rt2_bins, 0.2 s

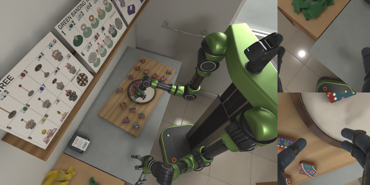R 465 -315 71, -1 -1 -100, -89 -46 2, 58, tips 0 -38 145, 12 37 147, -12 37 147. L 575 260 315, 57 4 -82, 7 -100 0, 126, tips 0 75 145, 12 -74 147, -12 -74 147. Base. Camera 579 374 1357, -8 -51 -86, -99 15 0

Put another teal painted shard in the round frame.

0 128 173 126 129 128 114 137 128 128 128 128 128 128 128 128 128 128 128 128 128 128 128 0 128 128 128 128 128 128 128 128 128 128 128 128
